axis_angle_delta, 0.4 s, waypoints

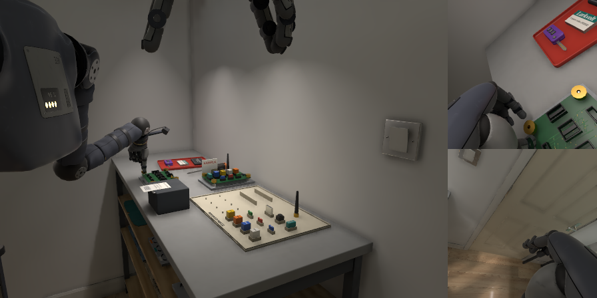R 400 -270 454, 0 0 -100, 100 0 0, 96, tips 15 -12 123, 21 106 124, 4 106 125, -13 107 122, -28 104 102. L 125 707 55, 1 1 -100, 34 -94 0, 15, tips 15 -26 124, 15 -68 125, 6 -43 74, -10 -40 66, -21 -39 59. Base. Camera 390 -574 414, 6 97 -21, 100 -6 0

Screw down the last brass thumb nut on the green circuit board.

right position: 0.0 0.0 0.0
left position: 0.1 0.0 -0.8; rotation: -0.01 0.01 1.00 35.4; gripper: 1.5; thumb: 0.0 0.0 0.0; index: 0.0 0.0 0.0; middle: 0.0 0.0 0.0; ring: 0.0 0.0 0.0; little: 0.0 0.0 0.0
base: 0.0 0.0 0.0
